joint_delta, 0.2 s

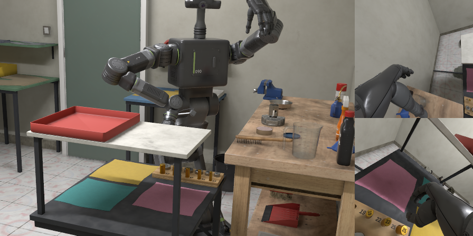R joints 75 64 -115 125 -155 83 -55, 355 -329 144, 1 0 -100, 71 -71 1, 31, tips 15 24 124, 23 69 126, 6 69 125, -10 40 66, -21 39 59. L joints 114 1 -55 62 60 -112 50, 504 -11 680, 0 0 -100, -100 0 0, 96, tips 15 12 123, 21 -106 124, 4 -106 125, -13 -107 122, -28 -104 102. Torso joints 392. Base. Camera 2014 -1050 767, -88 41 -25, 41 91 3

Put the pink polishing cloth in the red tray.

R511523498501496474467499t500500500i500500500m500500500r500500500l500500500 L500501500500500500499500 B500500500
